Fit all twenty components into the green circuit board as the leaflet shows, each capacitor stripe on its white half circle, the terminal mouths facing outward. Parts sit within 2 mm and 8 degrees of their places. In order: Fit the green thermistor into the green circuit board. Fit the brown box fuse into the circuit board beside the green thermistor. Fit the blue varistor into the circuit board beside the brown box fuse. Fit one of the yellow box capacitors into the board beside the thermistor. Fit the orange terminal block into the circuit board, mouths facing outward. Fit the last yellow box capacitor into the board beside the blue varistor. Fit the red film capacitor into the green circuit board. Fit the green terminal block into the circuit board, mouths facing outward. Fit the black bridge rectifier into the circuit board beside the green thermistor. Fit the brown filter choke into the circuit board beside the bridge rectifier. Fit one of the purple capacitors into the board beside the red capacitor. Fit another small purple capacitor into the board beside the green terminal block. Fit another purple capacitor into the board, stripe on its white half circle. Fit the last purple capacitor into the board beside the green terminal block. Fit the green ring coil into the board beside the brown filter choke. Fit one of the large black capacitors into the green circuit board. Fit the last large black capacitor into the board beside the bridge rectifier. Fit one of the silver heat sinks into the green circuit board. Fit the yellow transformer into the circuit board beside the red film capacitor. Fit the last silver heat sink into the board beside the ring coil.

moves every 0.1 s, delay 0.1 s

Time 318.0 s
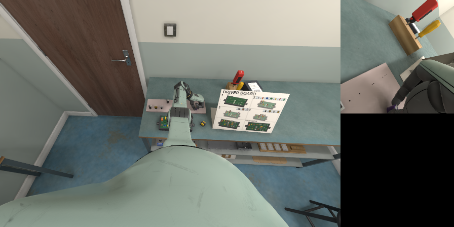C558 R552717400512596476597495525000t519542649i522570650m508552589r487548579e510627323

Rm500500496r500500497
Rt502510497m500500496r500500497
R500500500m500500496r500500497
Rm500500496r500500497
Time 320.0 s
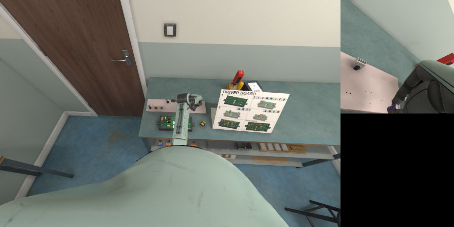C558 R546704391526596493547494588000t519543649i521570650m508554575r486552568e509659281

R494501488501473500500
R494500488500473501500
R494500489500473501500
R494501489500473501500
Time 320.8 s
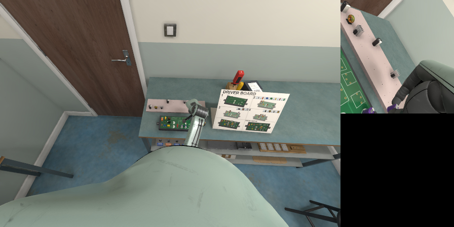C558 R540704381523596516465493594000t519543649i521570650m508554575r486552568e512663266

R495500489499473501500
R495501489499473501500
R494501489499473501500
R494501490499473501500t503510497r500500499
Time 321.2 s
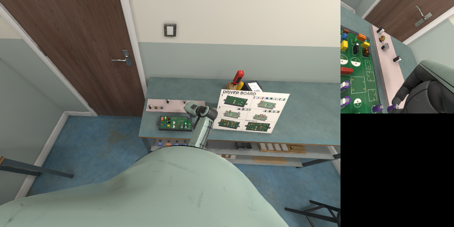C558 R537704377515596524430493571000t519543649i521570650m508554575r486552568e516662268

R495501490499473501500
R495500490498473501500
R495500489498473501500
R495501489499473500500
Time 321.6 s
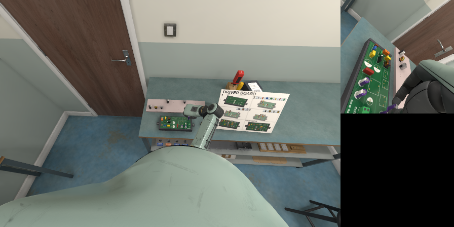C558 R534704372504596528407493537000t520543649i521570650m508554575r486552567e521660275

R495501490499473500500
R495501491498475501500
R495504492498478501500
R496509494498483500500
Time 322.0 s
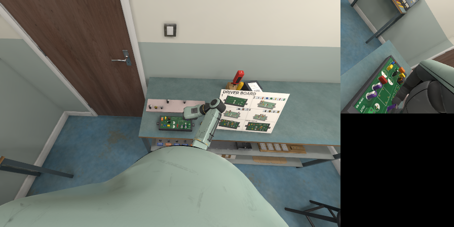C558 R531704368494596528400493502000t520543649i521570650m508554575r486552567e525656283

R498511496498489500500
R499511498499495500500
R500508499
R500505499
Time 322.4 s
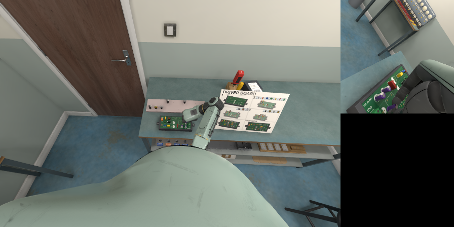C558 R530708366488596525402493480000t520543649i521570650m508554575r486552567e526653287

hold
hold
hold
R500501500500499501500
R501502500
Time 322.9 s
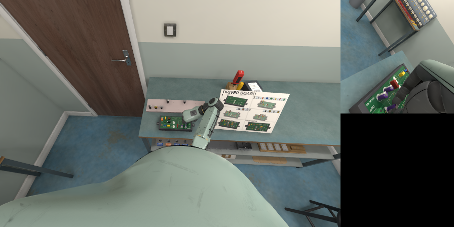C558 R530710366488596524402493480000t520543649i521570650m508554575r486552567e526654287

hold
R500501501
hold
R500502500
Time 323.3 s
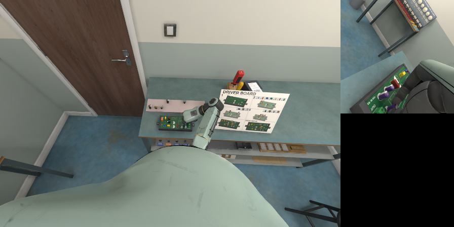C558 R530711366487596524403492479000t520543649i521570650m508554575r486552567e527653287

R500503500
hold
hold
hold
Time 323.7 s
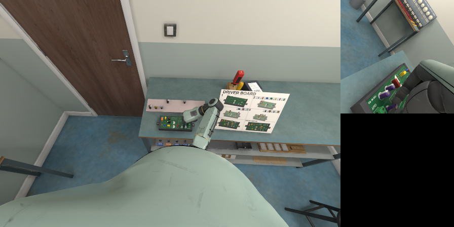C558 R530712366487596524403492479000t520543649i521570650m508554575r486552567e527653288

R500501499
R500503499
hold
hold
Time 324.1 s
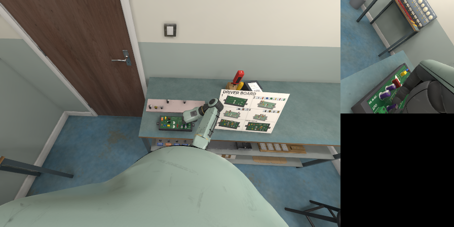C558 R530712366487596524403492479000t520543649i521570650m508554575r486552567e527653287

Rt501507498i501493498
Rt500502499i500498499
Rt500499500i500501500
hold
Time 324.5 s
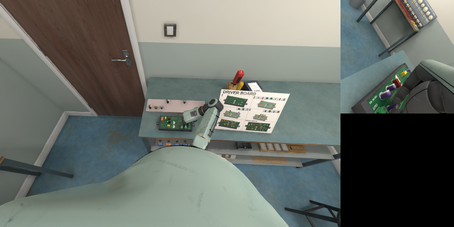C558 R530712366487596524403492479001t519542649i521570650m508554575r486552567e527653287

Ri500501500
Rt501499500i500501500
Rt501497500i500503500
Ri499503500
Ri499502500
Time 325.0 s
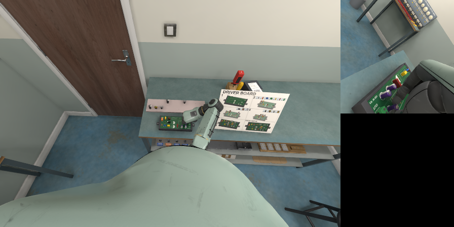C558 R530713366487596524403492479004t520540649i521572650m508554575r486552567e527653287

Rt500499500m500500502r500498504
Rm500498509r501497507
Rm500499506r501497508
R500498500m500499509r500499507
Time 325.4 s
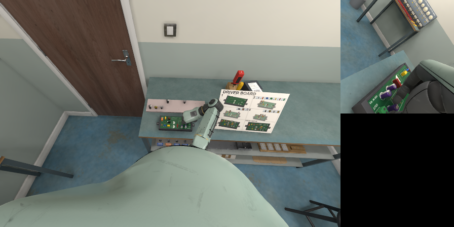C558 R530713366487596524403492479007t520538649i521574650m508554578r486549571e527653287

R500491500m500500506r500500506
R498485501500502500500m499500506
R490486506500508500500
R482492510501516500500m500500502
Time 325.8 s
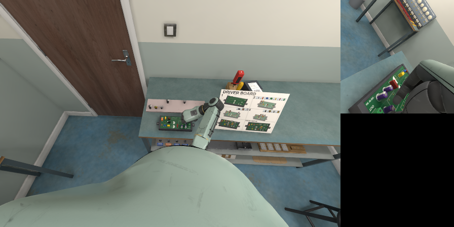C558 R530709366487596525402492480006t520538649i521574650m508552587r487548579e526653287

R476497514502521500500
R472500516503524500500m500500501
R471500517503526499500
R471500517503526499500
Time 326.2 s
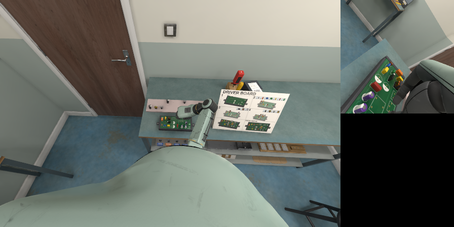C558 R520707372496596529401493509006t520538649i521574650m508552589r487548579e519658279

R471500517503525499500
R471500517503526499500
R471500518504526499500
R471500518504525498500
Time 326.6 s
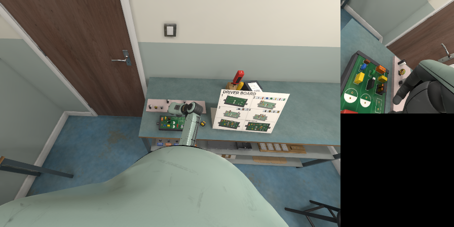C558 R509707379508595530410494543006t520538649i521574650m508552589r487548579e510662270

R473500517503524498500
R475499516503522498500
R476499515502521498500
R476500515502521498500
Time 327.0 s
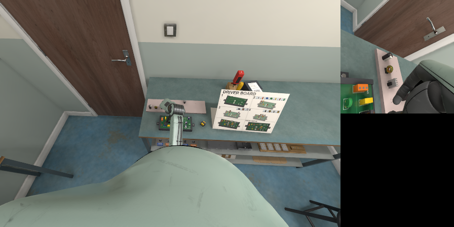C558 R498707386522594527432494573006t520538649i521574650m508552589r487548579e504663267

R477500516502520498500
R477500516502520498500
R477500516501520498500
R476500516501521497500
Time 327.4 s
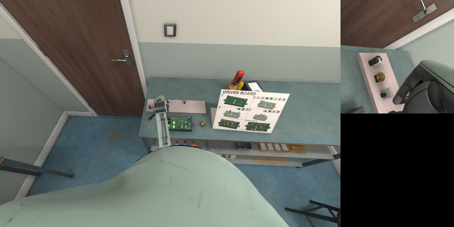C558 R488707393532593520458495591006t520538649i521574650m508552589r487548579e499662272

R475499517501522497500
R476500516500521498500
R479501514500518498500
R485503511500513498500
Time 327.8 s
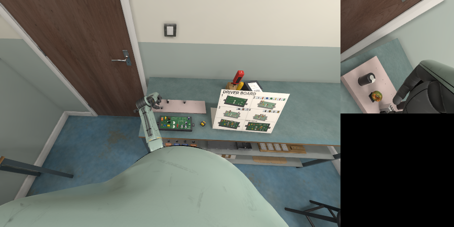C558 R478707400540591509490495599006t520538649i521574650m508552589r487548579e489656285

R490505507500508499500
R495504503500505500500
hold
R500500500
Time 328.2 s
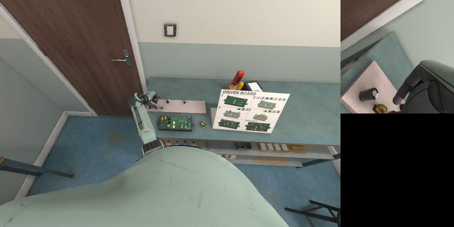C558 R472709403543590501508495600006t520538649i521574650m508552589r487548579e483651293

hold
hold
R500505500t500498500i500501500
R500509500
R500510500
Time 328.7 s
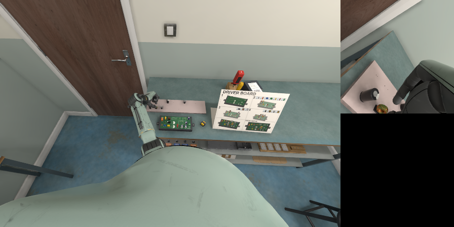C558 R472709403542591501509495599006t520538649i521574650m508552589r487548579e482650293

R500510500i500501500
R500509500
R500507500
hold
